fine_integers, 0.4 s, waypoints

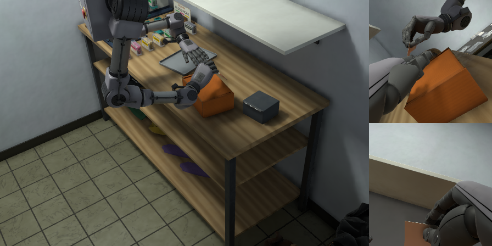R 401 -8 188, 75 58 -33, 39 1 92, 0, tips 15 46 121, 21 55 125, 5 55 125, -11 47 119, -29 52 110. L 386 179 92, 5 -40 -91, -11 91 -41, 30, tips 56 -104 74, 30 -143 97, 5 -154 102, -20 -145 98, -44 -122 86. Base. Camera -238 -1514 1205, 25 74 -63, 93 -36 -6
40136,-790,18786,12375,19219,15359,0,1507,4602,12140,2112,5484,12489,500,5481,12453,-1077,4675,11944,-2914,5221,10966,38643,17928,9190,-1851,30459,-6480,2975,5595,-10380,7448,3032,-14341,9686,500,-15368,10194,-2009,-14457,9769,-4418,-12166,8579,0,0,0

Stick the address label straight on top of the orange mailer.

39901,-212,18676,12454,19063,15469,0,1955,6999,10791,1930,3476,11496,500,4347,11823,-1116,4653,11935,-2938,5212,10967,39674,19214,8720,-578,30851,-5414,2974,5577,-10416,7459,3035,-14354,9651,500,-15316,10217,-2027,-14427,9794,-4459,-12168,8568,-15,-6,0
